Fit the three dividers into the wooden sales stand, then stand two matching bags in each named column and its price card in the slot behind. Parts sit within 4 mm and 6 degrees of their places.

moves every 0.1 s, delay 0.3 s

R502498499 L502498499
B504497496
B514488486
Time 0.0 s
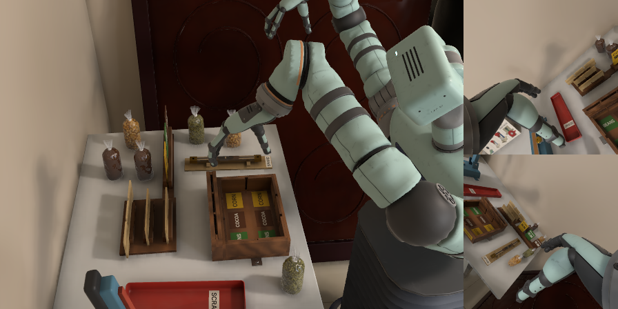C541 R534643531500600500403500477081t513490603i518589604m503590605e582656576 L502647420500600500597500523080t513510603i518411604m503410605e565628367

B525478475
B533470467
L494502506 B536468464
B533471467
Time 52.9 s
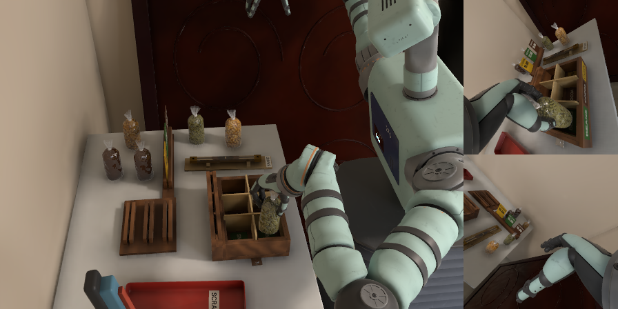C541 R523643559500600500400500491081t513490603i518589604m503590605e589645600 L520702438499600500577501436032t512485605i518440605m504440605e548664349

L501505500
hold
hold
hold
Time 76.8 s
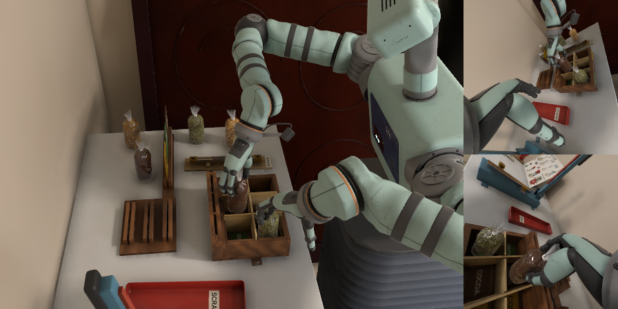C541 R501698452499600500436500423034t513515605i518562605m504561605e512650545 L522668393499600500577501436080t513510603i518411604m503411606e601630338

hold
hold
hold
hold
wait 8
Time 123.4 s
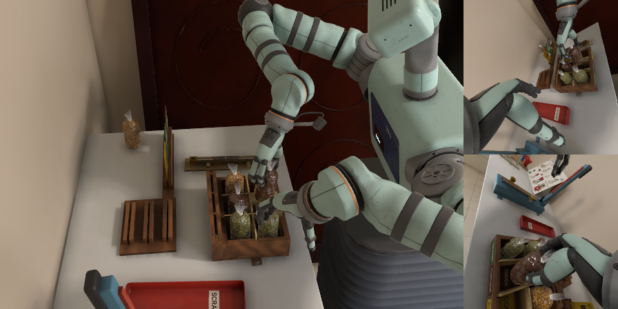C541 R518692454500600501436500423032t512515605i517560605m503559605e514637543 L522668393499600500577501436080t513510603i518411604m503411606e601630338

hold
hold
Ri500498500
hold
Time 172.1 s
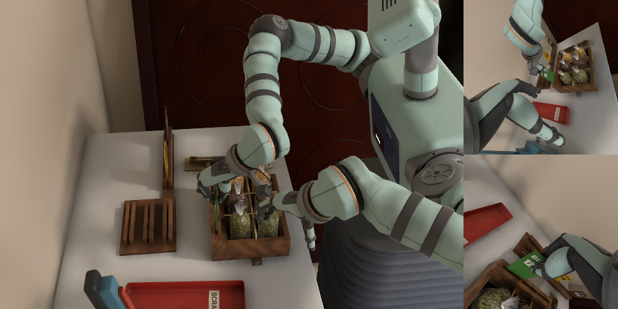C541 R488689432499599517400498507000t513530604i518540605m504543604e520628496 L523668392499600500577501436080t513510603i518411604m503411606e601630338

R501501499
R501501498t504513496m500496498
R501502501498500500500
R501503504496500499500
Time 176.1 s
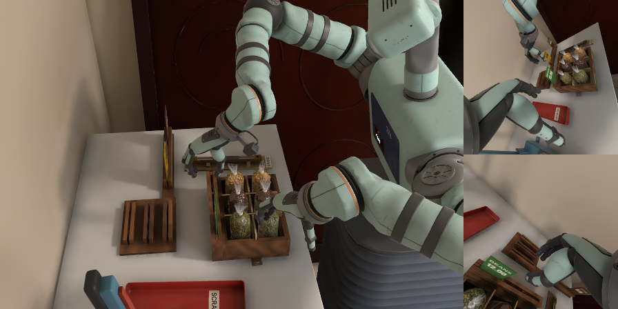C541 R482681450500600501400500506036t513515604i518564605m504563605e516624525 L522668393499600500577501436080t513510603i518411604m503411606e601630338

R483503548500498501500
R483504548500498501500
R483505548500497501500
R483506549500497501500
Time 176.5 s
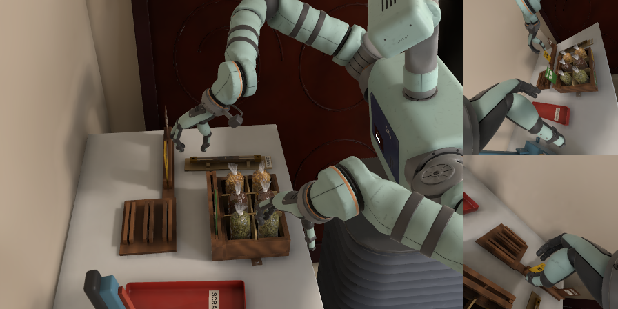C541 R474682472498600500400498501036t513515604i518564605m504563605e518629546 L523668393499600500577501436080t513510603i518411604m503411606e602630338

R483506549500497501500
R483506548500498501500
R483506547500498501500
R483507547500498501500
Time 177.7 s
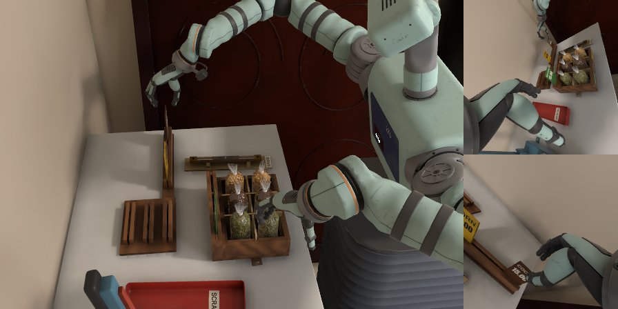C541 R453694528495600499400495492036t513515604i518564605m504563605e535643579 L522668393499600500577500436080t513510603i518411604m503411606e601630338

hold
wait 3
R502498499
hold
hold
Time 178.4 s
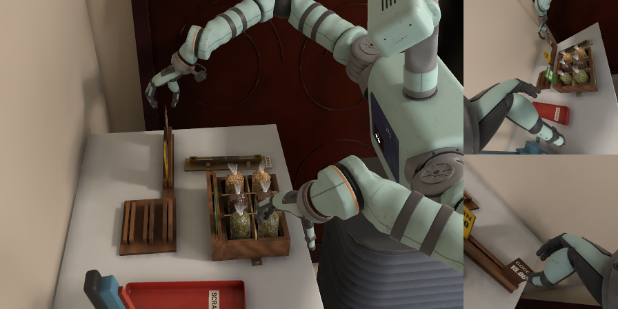C541 R452695529495600499400495492036t513515604i518564605m504563605e535643579 L522668393499600500577500436080t513510603i518411604m503411606e601630338

hold
R502508499t500505500i500496500m500495500
R502518498500499500500
R502524499t500505500i500496500m500495500
R502525500t500504500i500496500m500495500
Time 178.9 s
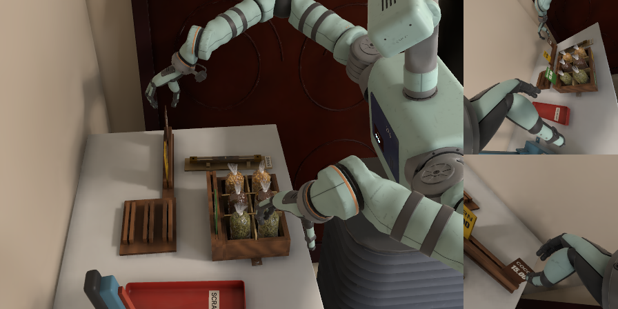C541 R453695529495600499400495492036t513515604i518564605m504563605e535644579 L522668393499600500577500436080t513510603i518411604m503411606e601630338

R502518500t500504500i500496500m500495500
R501510500t500504500i500496500m500495500
R501504500t500504500i500496500m500495500
Rt500504500i500496500m500495500
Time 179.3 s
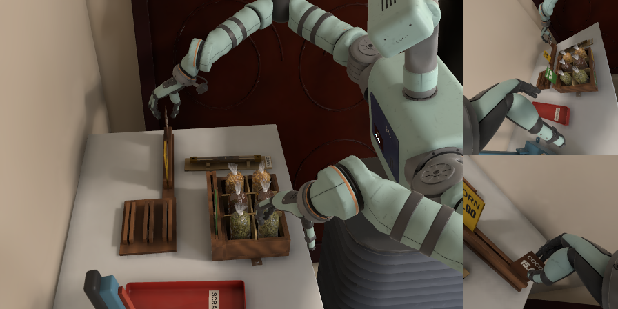C541 R453706528495600499401495491024t513521604i518558605m504556605e534648579 L522668393500600500577500436080t513510603i518411604m503411606e601630338

Rt500504500i500496500m500495500
Rt500504500i500496500m500495500
Rt499504500i500496500m500495500
Rt499504500i500496500m500494500
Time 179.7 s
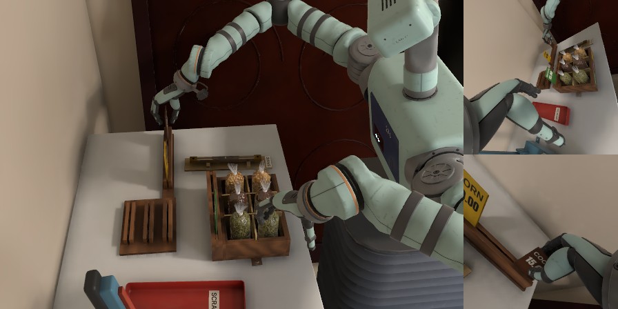C541 R453708528495600499401495491014t513526604i518553605m504550605e534649579 L522668393499600500577500436080t513510603i518411604m503411606e601630338

Rt500505500i500496500
Rt500505500i500495500m500499499
Rt500502500i500495500
R501497501t500499500i500495500
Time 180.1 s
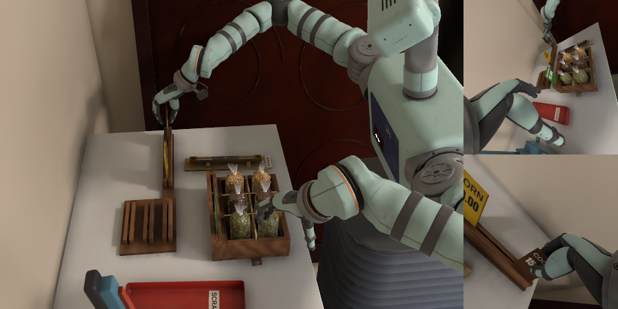C541 R453708528495600499401495491004t512530605i518549605m504545606e534649579 L522668393499600500577500436080t513510603i518411604m503411606e601630338

R501490501t500505498i500499499m500496499
R501482500t501510497i500497498m500495499
R501477500t501513495i499495497m500495498e501490499
R502477498t501512496e500490498
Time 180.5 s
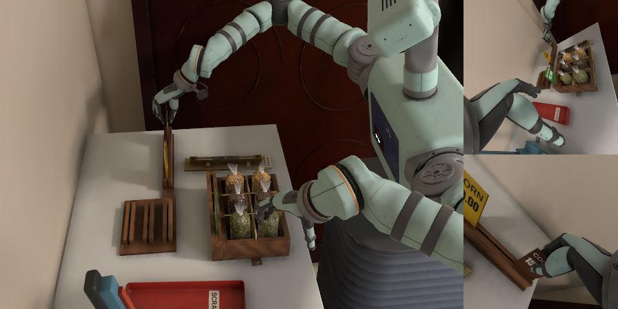C541 R453707528495600499401495491001t513531605i518545606m504545605e534648579 L522668393499600500577500436080t513510603i518411604m503411606e601630338

R505480491m500494497e499491497
R509483483
R515484471499500500500m501495498
R519485461498500500500
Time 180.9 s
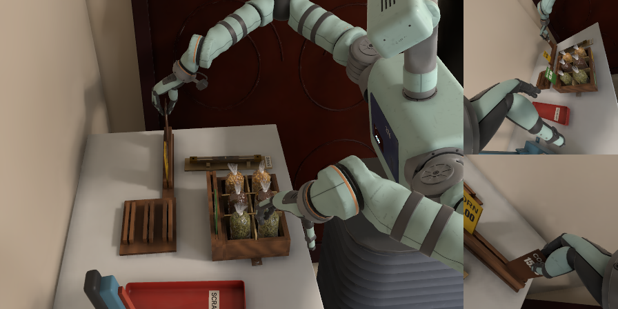C541 R453698527495600499401495491000t513533604i517545605m503544606e534644579 L523668393500600500577500436080t513510603i518411604m503411606e601630338

R521487457497500500500
R522489456496500500500
R523490456496500499500
R523491456497500499500
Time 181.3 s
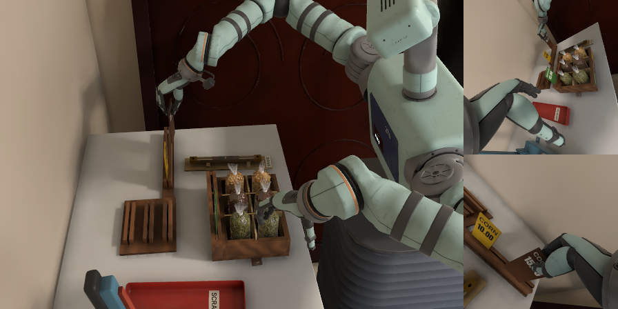C541 R460692513495600497401495491000t513533604i517545605m504544606e531641575 L522668393499600500577500436080t513510603i518411604m503411606e601630338

R522491455497500500500
R522492455496500500500e485490474
R522492456496500499500e485492471
R522492456497500499500e485493469
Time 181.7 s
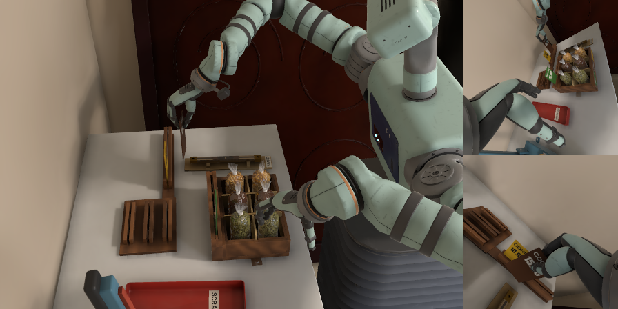C541 R469688493495600492400495492000t513533604i517545605m504544606e525638566 L522668393500600500577500436080t513510603i518411604m503411606e601630338

R523494456497499500500e486494467
R522495456497499500500e487495465
R520496459497500500500e490493464
R518499465
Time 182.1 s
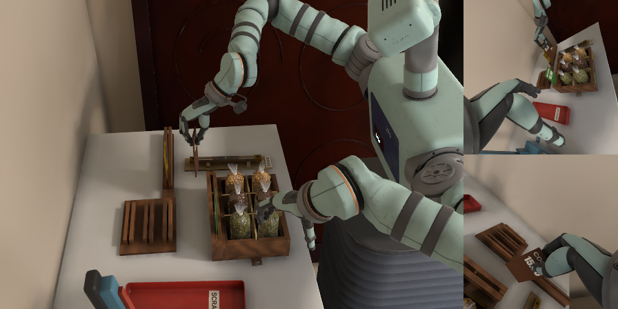C541 R479686473496599488400495492000t513533604i517545605m504544606e518634552 L523668393500600500577500436080t513510603i518411604m503411606e601630338

R513502477499500500500
R508506489
R503504498
R501501501
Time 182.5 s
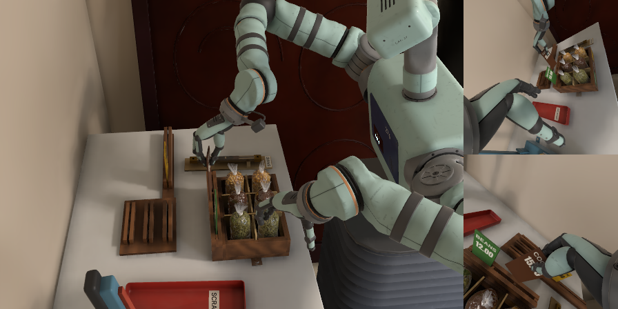C541 R487685455496599485400495492000t513533604i517545605m504544606e515632538 L522668392499600500577500436080t513510603i518411604m503411606e601630338

hold
hold
hold
hold
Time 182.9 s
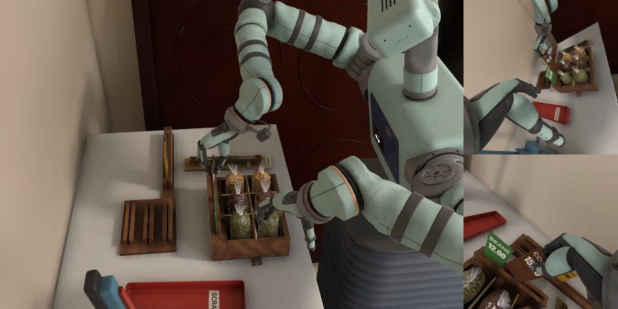C541 R488687454496599484400495492000t513533604i517545605m504544606e514632537 L522668393500600500577500436080t513510603i518411604m503411606e601630338

hold
R500498503
Rt500510496i500493497
hold
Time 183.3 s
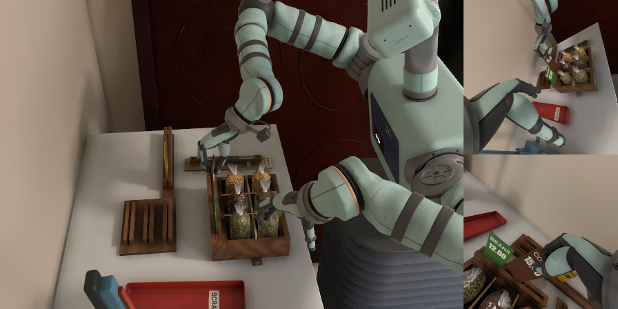C541 R488687454496599484400495492000t513533604i517545605m504544606e514632537 L523668393499600500577501436080t513510603i518411604m503411606e601630338

hold
R501499500505495503500
R500500499509491505500
R500501499506494503500
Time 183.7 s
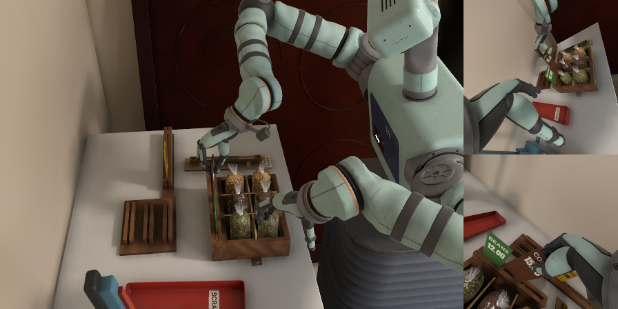C541 R488687454496599484400495492000t513533604i517545605m504543606e515632537 L522668393499600500577501436080t513510603i518411604m503411606e601630338

R501503501
R501503502
R501503503
R501502504
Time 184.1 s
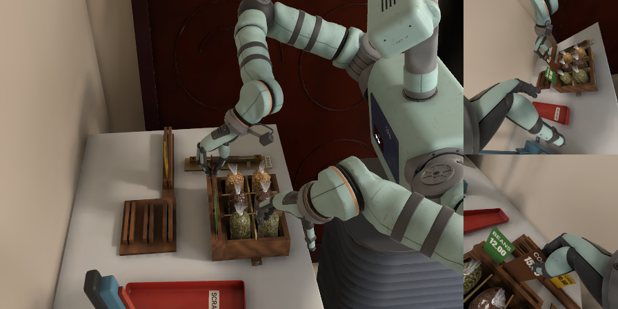C541 R487688454493599492402492483000t513533604i517545605m504543606e514633535 L522668392499600500577501436080t513510603i518411604m503411606e601630338

hold
R501501501502500501500
R501504498505500501500
R502506493508500501500
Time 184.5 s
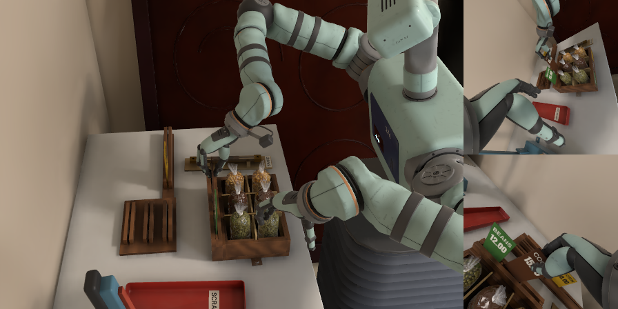C541 R487690455493599492402492483000t513533604i517545605m504543606e514633536 L522668393499600500577501436080t513510603i518411604m503411606e601630338

R502506490510500501500
R502507493508500501500
R502508497505500501500
R501507500
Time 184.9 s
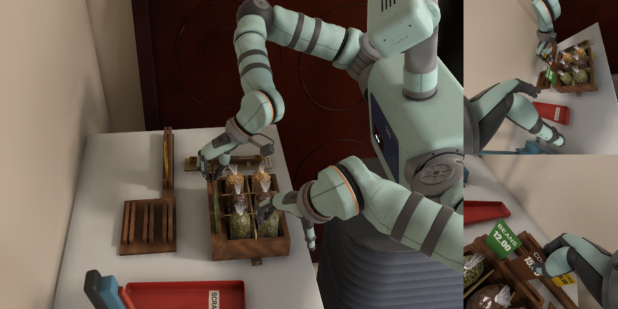C541 R487693452492600504402492482000t513533604i517544605m504543606e513633528 L522668393499600500577500436080t513510603i518411604m503411606e601630338

R501504501
R501501501
hold
R501499501
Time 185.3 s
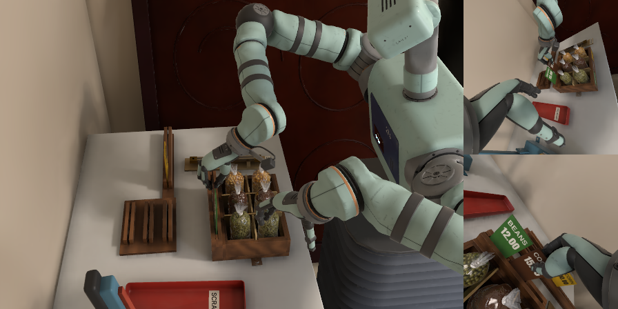C541 R487696451491599508402492482000t513533604i517544605m504543606e513634524 L522668393499600500577500436080t513510603i518411604m503411606e601630338

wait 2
Rt500505499i500497499m500497499
Rt500499500i500499500m500499500
Ri500501500m500501500
Rt500499500i500502500m500502500
Rt500499500i500503500m500503500
Rt500498500i500503500m500503500
Rt500493500i500507500m500510500
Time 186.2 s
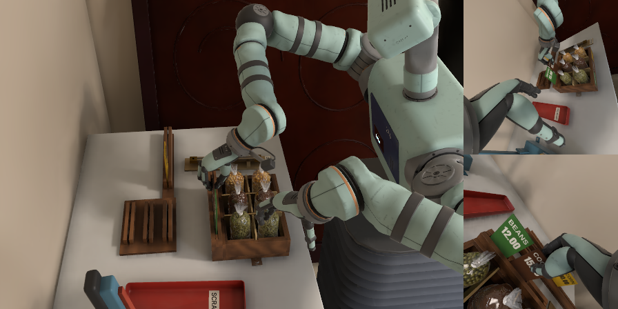C541 R488696451491599508402492482001t513531605i517545605m504544606e513634524 L523668393499600500577501436080t513510603i518411604m503411606e601630338

Rt500494500
Ri500505500m500506499
hold
hold
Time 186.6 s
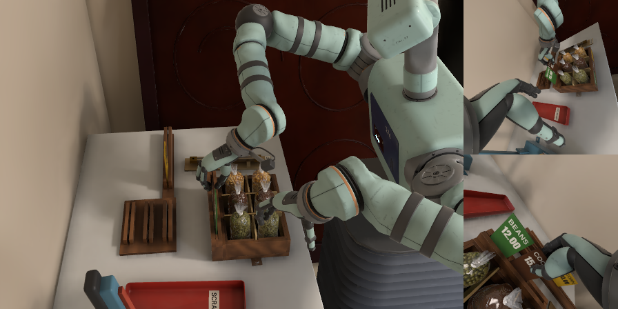C541 R487697451491599508402492482011t513527605i517551605m504551606e513634524 L522668393499600500577501436080t513510603i518411604m503411606e601630338

hold
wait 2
R501487501t500494500i500506500m500505500
R500475501t500490500i500509500m500509500
R500468502
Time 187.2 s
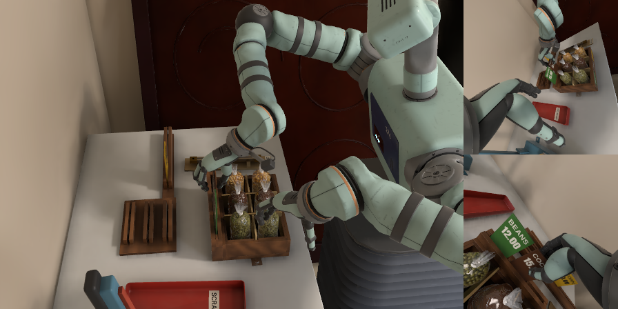C541 R487697451491599508402492482017t513525605i517554605m504555605e513634524 L522668393499600500577501436080t513510603i518411604m503411606e601630338

R498465505t500495500
R491472514499501499500
R483483523
R476494532498502499500
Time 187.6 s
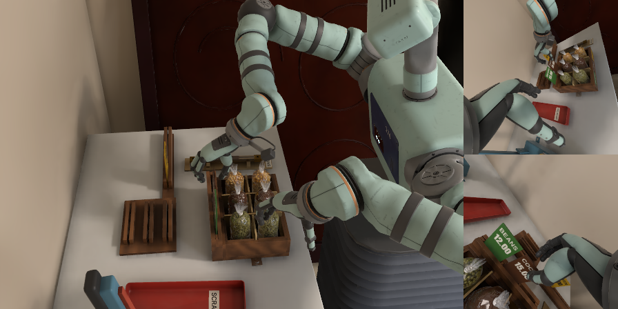C541 R487686451491599508402492482034t512516605i518562605m504563605e515627527 L523668393499600500577501436080t513510603i518411604m503411606e601630338

R471503537497503499500
R470508539497503499500
R471511538497503499500
R471513537497503500500
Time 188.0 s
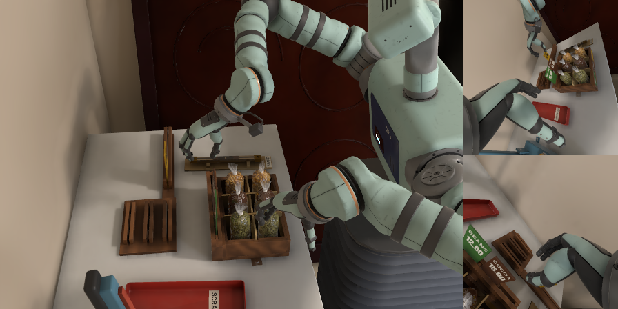C541 R478680462493600506401494485036t512515605i518563605m504564605e516629539 L522668393499600500577501436080t513510603i518411604m503411606e601630338

R472515537497503500500
R475516534498502499500
R479516528499502500500
R487514518
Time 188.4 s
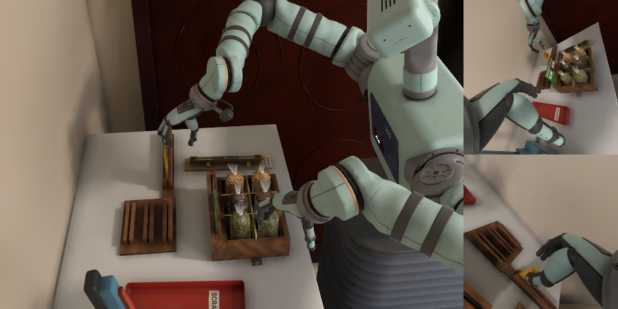C541 R465686479494600501401494489036t512515605i518563605m504564605e518637552 L523668393499600500577501436080t513510603i518411604m503411606e602630338

R495511508
R499505503500500500500
hold
hold
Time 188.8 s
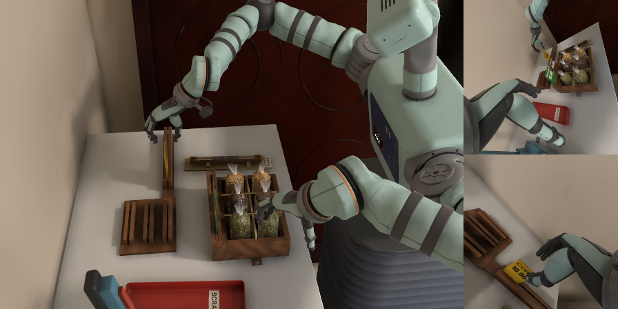C541 R457694489495600500400495491036t512515605i518563605m504564605e518643557 L522668393499600500577500436080t513510603i518411604m503411606e602630338

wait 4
R501499500
hold
R501498500
hold
hold
R501509500t500504500i500498500m500498500
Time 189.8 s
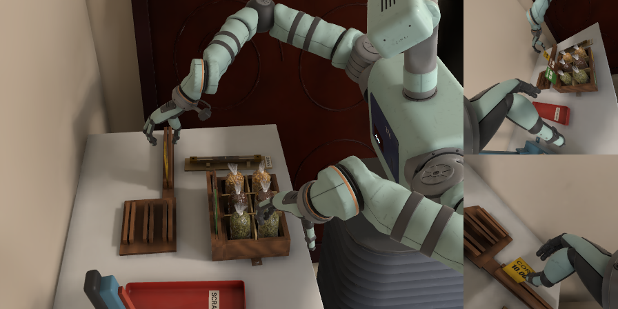C541 R456695489495600500400495491036t512515605i518563605m504564605e518643557 L522668393499600500577500436080t513510603i518411604m503411606e601630338

R501519500t500506500i500496500m500495500
R501524501499500501500i500496500
R501525501t500505500i500496500m500495500
R501518501t500505500i500496500m500495500
R501510501i500496500m500495500
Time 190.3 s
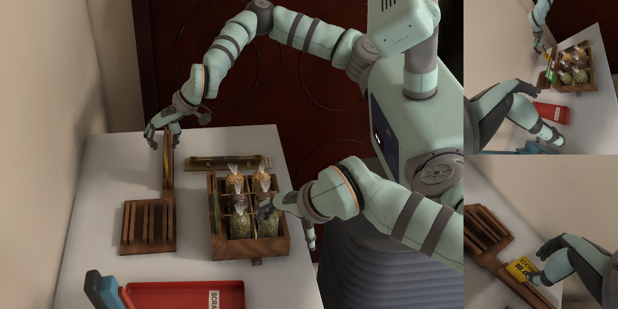C541 R456700489495600500400495491029t512519605i517561605m504561605e517647557 L523668393499600500577501436080t513510603i518411604m503411606e601630338

Rt500504500i500496500m500495500
R501500500t500504500i500496500m500495500
Rt500505500i500496500m500495500
Rt500505500i500496500m500495500
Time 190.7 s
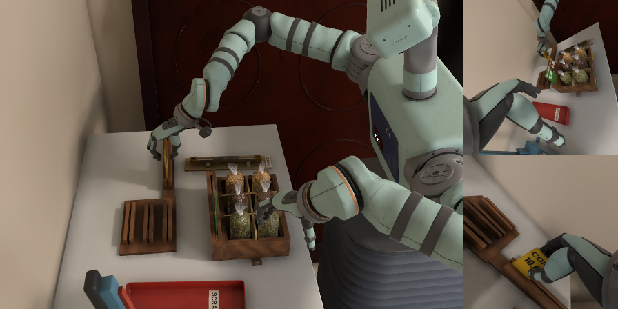C541 R456708489495600499401494491019t513524605i517556605m504555605e517650556 L522668393499600500577500436080t513510603i518411604m503411606e602630338

Rt500505500i500496500m500495500
Rt500505500i500496500m500495500
Rt500505500i500496500m500495500
Rt500505500i500495500m500495500
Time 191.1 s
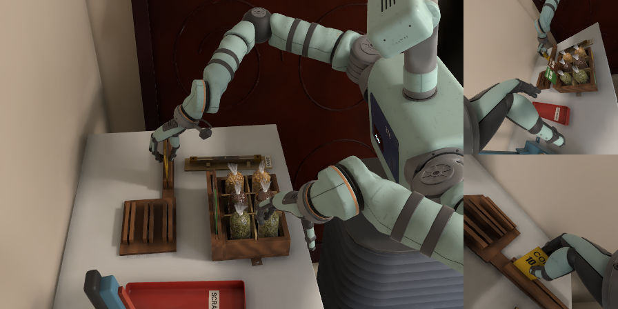C541 R456708489494600499401494491008t513529605i517551605m504549605e517650556 L522668393499600500577500436080t513510603i518411604m503411606e601630338

Rt500500499i500495500m500500499
R501497501t500500499i500495500
R501490501t500507498i500499499m500497499
R501482501t501512497i500497498m500495499
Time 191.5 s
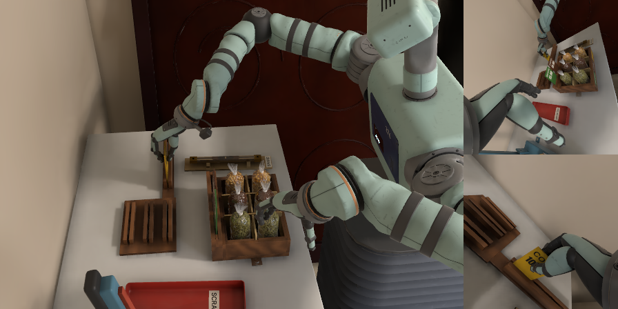C541 R456708489494600499401494491000t513533605i517546605m504545606e517650556 L522668393499600500577501436080t513510603i518411604m503411606e601630338

R501478501t501515495i500495497m500494498
R503477500
R509476496499500500500
R517476491498500500500t501512496i499493497m500494497e503483499
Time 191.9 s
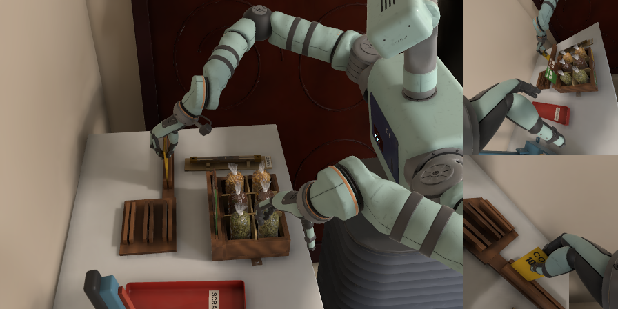C541 R456703489495600499401494491000t513534605i518545605m504545606e517647557 L522668393500600500577500436080t513510603i518411604m503411606e601630338

R527477485496500499500e503484499
R536478480494500499500e503488500
R540481478493500499500e502488497
R541484477493500499500
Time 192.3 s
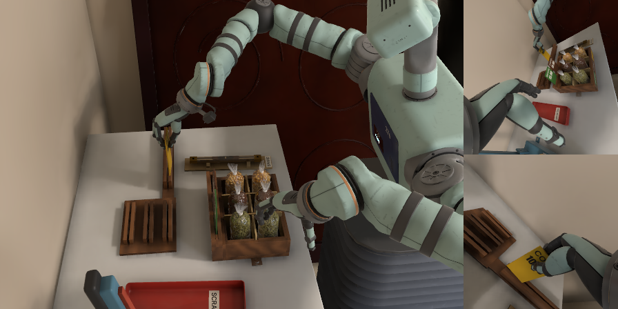C541 R462693485494600497401494491000t513534605i518546605m503545606e519641557 L522668393500600500577500436080t513510603i518411604m503411606e601630338

R538489479495500499500
R533493482496500499500
R522501488
R511506495
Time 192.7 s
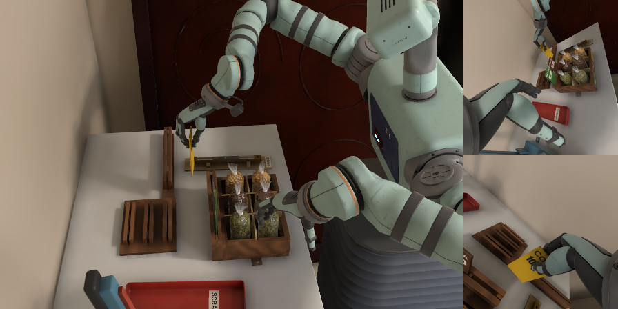C541 R478686475495599487400494492000t513534605i518546605m503545606e520635555 L523668393500600500577500436080t513510603i518411604m503411606e601630338

R504505499
hold
R501498501499500500500m501493497
hold
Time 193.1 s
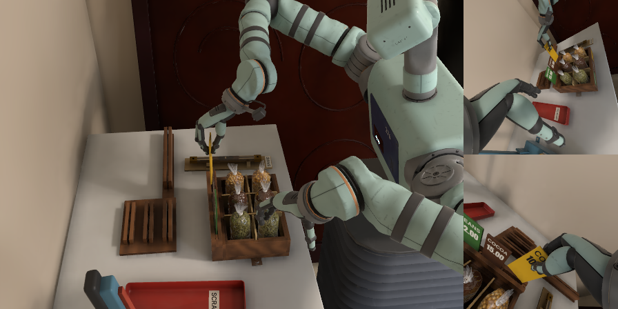C541 R486687470496599485400494492000t513534605i518546605m503545606e519635553 L523668393499600500577501436080t513510603i518411604m503411606e601630338

hold
hold
R501501500501494501500
R502503499502490503500
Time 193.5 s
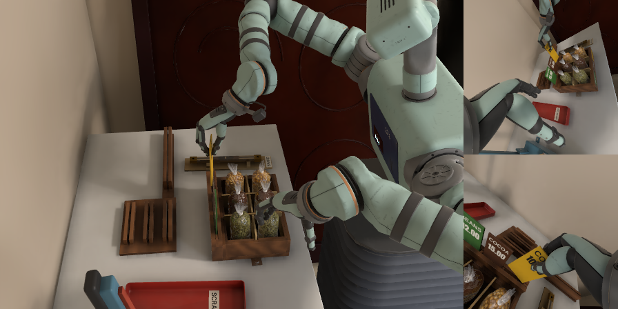C541 R486687470496599484400494492000t513534605i518546605m503544606e519635553 L523668393499600500577501436080t513510603i518411604m503411606e601630338

R501504500502493502500
R501504500
R501504501
R501503502
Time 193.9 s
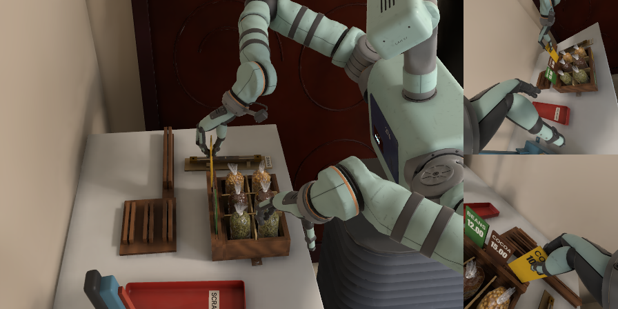C541 R486689470495599485402492483000t513534605i518546605m503544606e519637555 L522668393499600500577500436080t513510603i518411604m503411606e601630338

R501501503
R501500503
R501502501502500501500
R501504498504500501500
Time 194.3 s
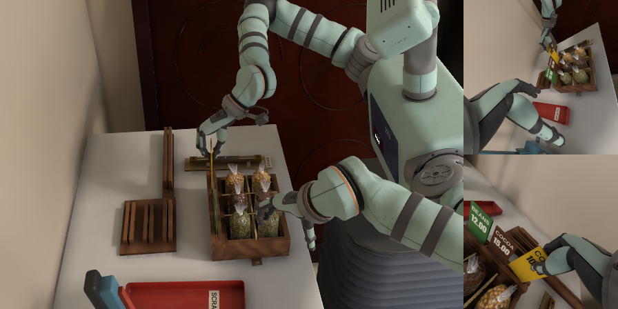C541 R486691470495599486402493482000t513534605i518546605m503544606e519638555 L522668393499600500577501436080t513510603i518411604m503411606e601630338

R502505494508500501500
R502506491510500501500t500512496m501493496
R501508492508500501500
R501508496505500501500
